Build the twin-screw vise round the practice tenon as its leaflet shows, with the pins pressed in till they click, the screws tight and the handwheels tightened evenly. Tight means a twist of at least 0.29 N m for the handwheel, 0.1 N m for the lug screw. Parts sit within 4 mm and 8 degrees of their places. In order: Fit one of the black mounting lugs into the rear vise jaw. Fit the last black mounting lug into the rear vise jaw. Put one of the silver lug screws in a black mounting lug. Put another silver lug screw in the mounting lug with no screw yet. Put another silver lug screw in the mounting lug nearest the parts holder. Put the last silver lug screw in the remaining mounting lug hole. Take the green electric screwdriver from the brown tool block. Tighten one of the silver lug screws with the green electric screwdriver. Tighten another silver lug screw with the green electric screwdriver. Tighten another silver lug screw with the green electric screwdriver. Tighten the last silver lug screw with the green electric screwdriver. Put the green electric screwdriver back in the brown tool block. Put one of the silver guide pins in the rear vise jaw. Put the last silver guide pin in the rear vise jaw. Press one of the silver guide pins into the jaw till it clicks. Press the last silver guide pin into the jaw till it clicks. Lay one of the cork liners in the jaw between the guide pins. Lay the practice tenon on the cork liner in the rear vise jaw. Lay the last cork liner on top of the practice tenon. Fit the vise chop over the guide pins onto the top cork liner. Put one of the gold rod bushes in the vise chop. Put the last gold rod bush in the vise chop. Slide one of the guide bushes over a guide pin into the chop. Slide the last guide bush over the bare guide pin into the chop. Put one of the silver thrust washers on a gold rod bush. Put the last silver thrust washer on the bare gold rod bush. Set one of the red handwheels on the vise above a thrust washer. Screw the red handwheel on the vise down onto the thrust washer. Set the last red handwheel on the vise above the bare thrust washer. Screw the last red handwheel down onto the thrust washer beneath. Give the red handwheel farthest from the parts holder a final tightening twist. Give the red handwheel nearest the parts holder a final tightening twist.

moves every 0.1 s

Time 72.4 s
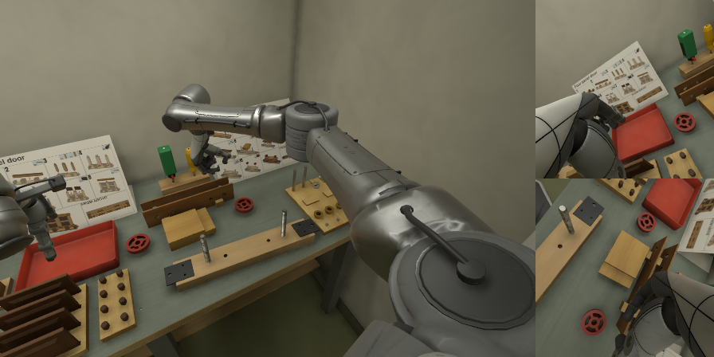C539 R460624425561574529427567484009t517532622i518569624m507547580r489544572e518563368 L385605339500600500563500422104t509510633i525388635m507387635r489387631e360571240 E461538

R518492516508518500500e502494501
R518492515507519500500
R518492514507519501500
R519494513507518501500
R520495513507518500500
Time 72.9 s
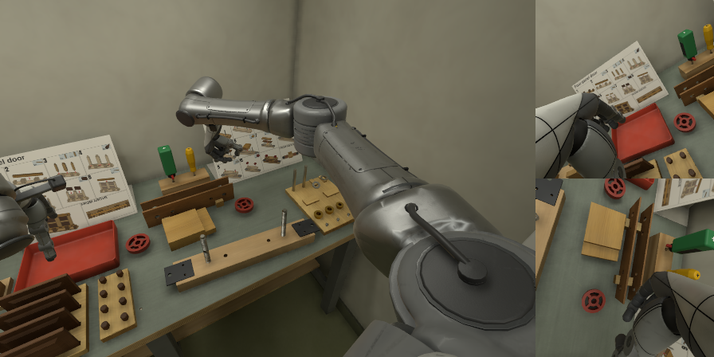C539 R469621432568572516427566516009t517532622i518569624m507547580r489544572e522560369 L385605339500600500563500422104t509510633i525388635m507387635r489387631e360571240 E461538

R521495512507519500500
R521495512507519501500
R521495510507518501500
R521496510507518501500
R521497509507519501500
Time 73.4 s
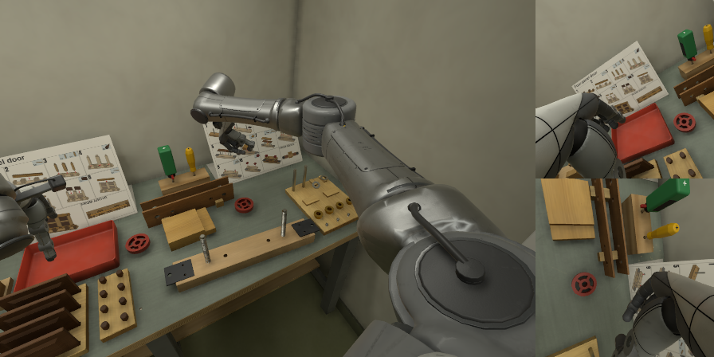C539 R480619438570572501437561547009t517532622i518569624m507547580r489544572e527560369 L385605339500600500563500422104t509510633i525388635m507387635r489387631e360571240 E461538

R522498509507519501500
R522499507507519501500
R522499507506519502500
R523499507506519502500
R523500506506519501500
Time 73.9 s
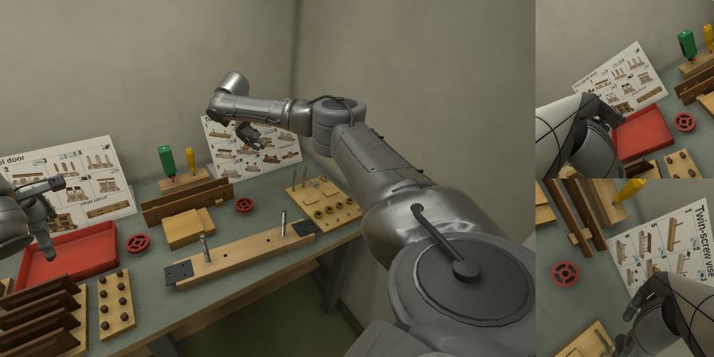C539 R491619443565574485456553572009t517532622i518569624m507547580r489544572e532561370 L385605339500600500563500422104t509510633i525388635m507387635r489387631e360571240 E461538

R523501504506518501500
R524501504506519501500e504502500
R525501504506519501500e506499499
R524503503506519501500e505501499
R524503502506519501500e505505499
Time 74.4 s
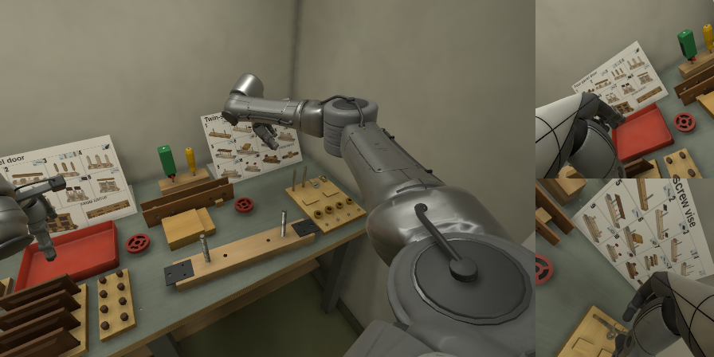C539 R503621445556578473482544588009t517532622i518569624m507547580r489544572e537561370 L385604339500600500563500422104t509510633i525388635m507387635r489387631e360571240 E461538

R525504502506519501500
R526504501506519501500
R526505500506519501500
R527506499506519501500
R526506498506519500500
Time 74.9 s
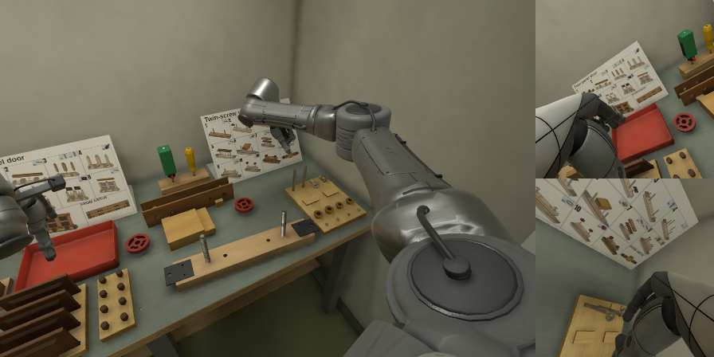C539 R516624446544582464513534593009t517532622i518569624m507547580r489544572e544563369 L385604339500600500563500422104t509510633i525388635m507387635r489387631e359571240 E461538

R527506498506519500500
R527506497506519500500
R528507496505519500500
R528508495505519499500
R529508494505519499500
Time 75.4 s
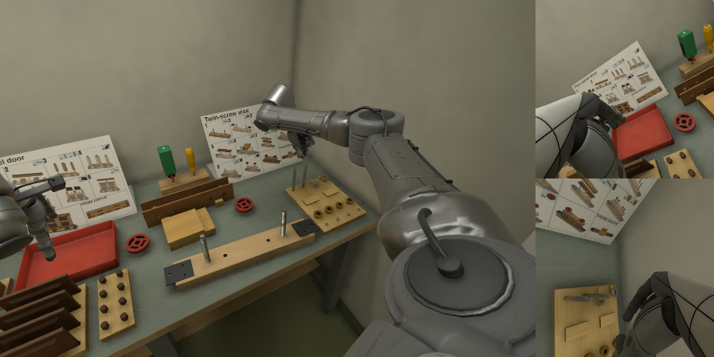C539 R529629445531586459544525586009t517532622i518569624m507547580r489544572e551566368 L385604339500600500563500422104t509510633i525388635m507387635r489387631e359571240 E461538

R528508493505519499500
R529508492505519499500e509504497
R529509491505519499500e509502498
R530509489505519498500e510505497
R531509488505520497500e509507497
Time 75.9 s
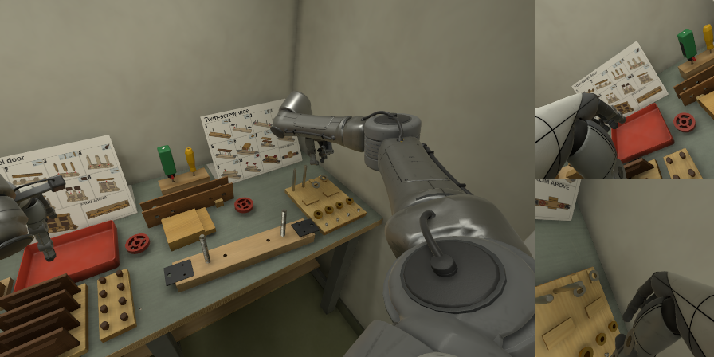C539 R544634441518589459571517568009t517532622i518569624m507547580r489544572e559568366 L385605339500600500563500422104t509510633i525388635m507387635r489387631e359571240 E461538

R532509487505520496500
R531509487505519497500
R531509485504519497500
R531509484504519496500
R532508483504519495500
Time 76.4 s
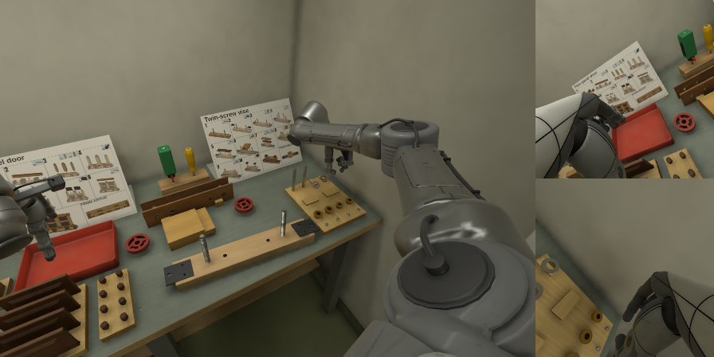C539 R559640435510592462591507541009t517532622i518569624m507547580r489544572e567570364 L385604339500600500563500422104t509510633i525388635m507387635r489387631e359571240 E461538

R532509481504518494500
R532509479503519494500
R531509479503519494500
R528511480503519494500
R524516482503517494500
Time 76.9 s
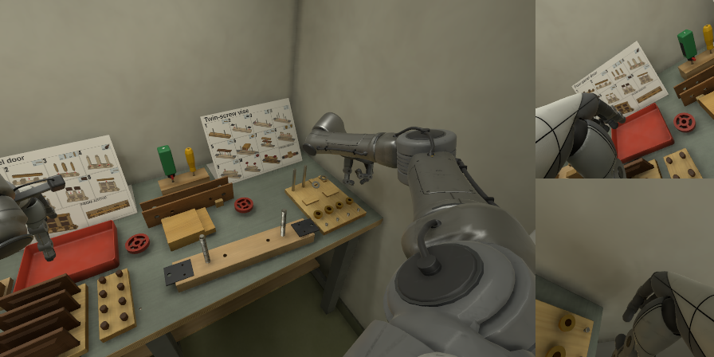C539 R575646426507593465600496509009t517532622i518569624m507547580r489544572e575573360 L385604339500600500563500422104t509510633i525388635m507387635r489387631e359571240 E461538

R519524486502512495500e495514499
R515531489501506497500e492517500
R508533493500502499500
R503530496
R500525497
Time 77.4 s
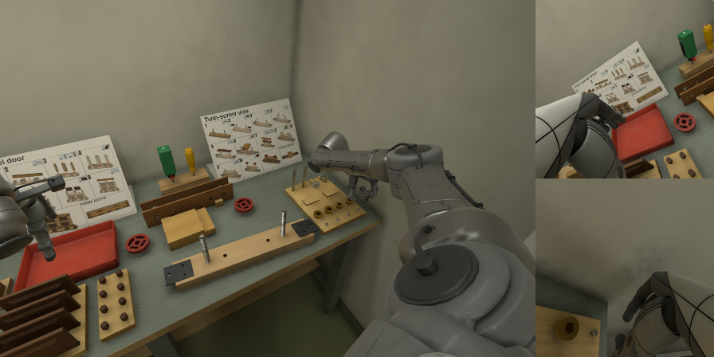C539 R580662423507593465600492500009t517532622i518569624m507547580r489544572e572581359 L385605339500600500563500422104t509510633i525388635m507387635r489387631e359571240 E461538

R500518498
R500509498
hold
hold
hold
hold
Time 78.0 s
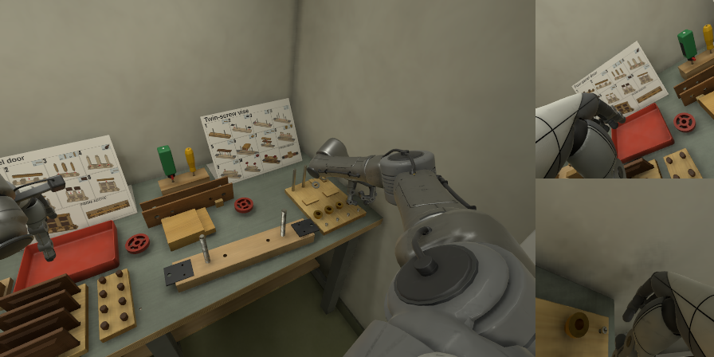C539 R580665423507594465600492500009t517532622i518569624m507547580r489544572e570585359 L385605339500600500563500422104t509510633i525388635m507387635r489387631e359571240 E461538

hold
R499498498
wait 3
R500503498t500501500i500499500
R501509499t500504499i500496498m500500499r500500498
R501513499t500501500i500499500m499500500r500500499
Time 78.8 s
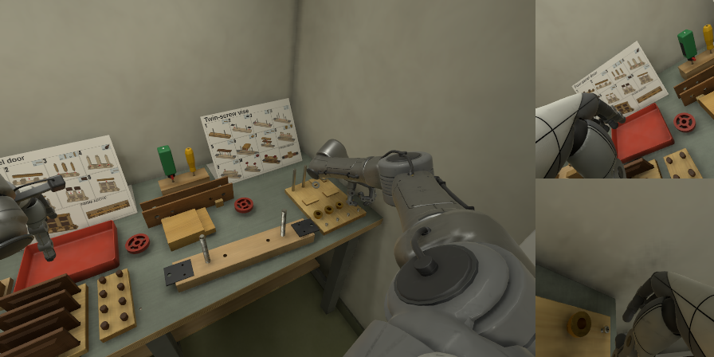C539 R580667423507594465600492500008t517533622i518568623m507547580r489544571e568586359 L385604339500600500563500422104t509510633i525388635m507387635r489387631e359571240 E461538

R501513500t500502499i500497499m500500499
R501510499t500500501i500501501m500500501r500500501
R500508498
R500507498m500500501
R500507498
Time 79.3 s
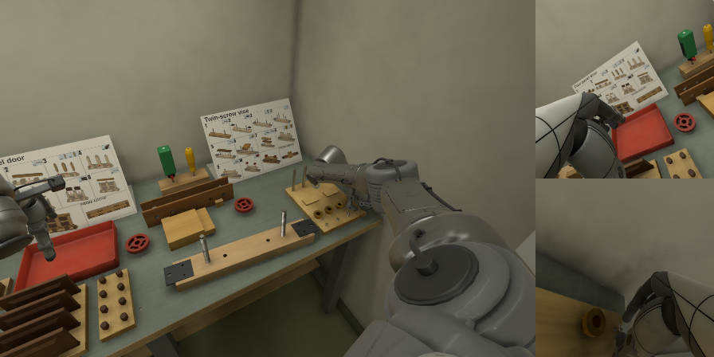C539 R581673423507593465600492500006t517535623i518568624m507547580r489544571e563591359 L385604339500600500563500422104t509510633i525388635m507387635r489387631e359571240 E461538

hold
hold
R500500497t500499500
hold
Rt500502500i500498500
Rt500504500i500495500
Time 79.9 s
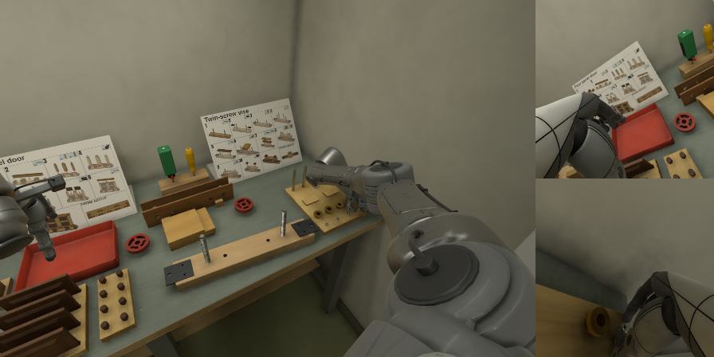C539 R581675424507594466600492500005t517535622i518567624m507547580r489544571e562592359 L385605339500600500563500422104t509510633i525388635m507387635r489387631e359571241 E461538

hold
Rt501504501i501495500
Rt501504501i501495500
Rt501504501i501495500
Rt500501499i500498498m500500499
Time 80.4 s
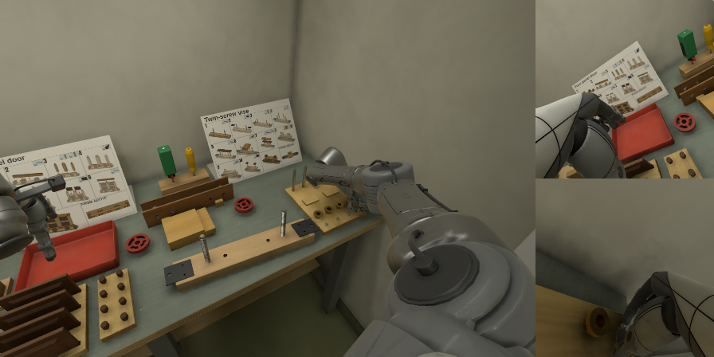C539 R581674424508594466600492500000t518539623i519563625m507547580r489544571e562592359 L385605339500600500563500422104t509510633i525388635m507387635r489387631e359571241 E461538

Rt500502498i500497497m500500497r500500497
Ri500497498m500500496
Rt500503499r500500497
Rt500503500m500500497r500500497
hold
